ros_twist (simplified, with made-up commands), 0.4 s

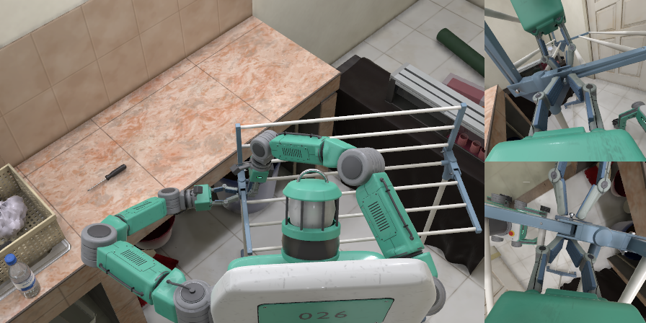R 514 132 152, -12 23 -97, 99 5 -11, 7. L 510 186 148, 6 -100 1, -100 -6 -6, 13. Base. Camera -669 139 1821, 62 1 -79, -3 -100 -4

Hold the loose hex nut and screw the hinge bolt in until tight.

right_twist: {linear: {x: 0.000, y: 0.000, z: 0.000}, angular: {x: 0.00, y: 0.00, z: 0.00}}
right_gripper: {position: 0.006}
left_twist: {linear: {x: 0.001, y: 0.000, z: 0.000}, angular: {x: -0.11, y: 2.09, z: 0.00}}
left_gripper: {position: 0.013}
cmd_vel: {linear: {x: 0.000, y: 0.000}, angular: {z: 0.000}}
